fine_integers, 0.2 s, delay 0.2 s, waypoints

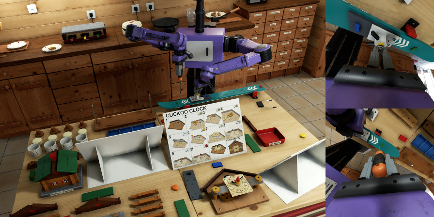R 365 -85 289, 0 0 -100, 93 -38 0, 33. L 301 15 120, -37 -33 -87, 67 -74 0, 12. Base. Camera 1873 190 1078, -79 -21 -57, -22 97 -6
36518,-8465,28863,-26070,-17510,76,3276,30057,1542,11971,26781,10282,-7155,1250,0,0,0

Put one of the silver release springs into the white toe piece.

36440,-8463,28930,-26103,-17529,58,39,29984,1490,11633,26768,10271,-7233,24,-25,0,-2
